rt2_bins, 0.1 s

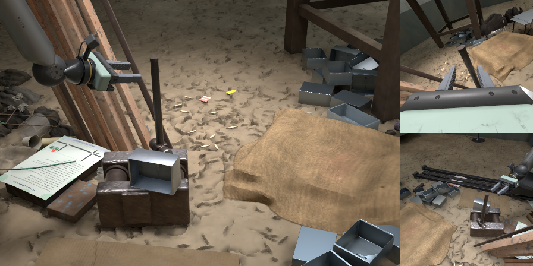R 599 -321 416, 76 -57 -30, -64 -72 -25, 46. Base. Camera -538 -801 951, 83 22 -51, 24 -97 -2

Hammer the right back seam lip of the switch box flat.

0 134 124 128 118 136 129 148 128 128 128
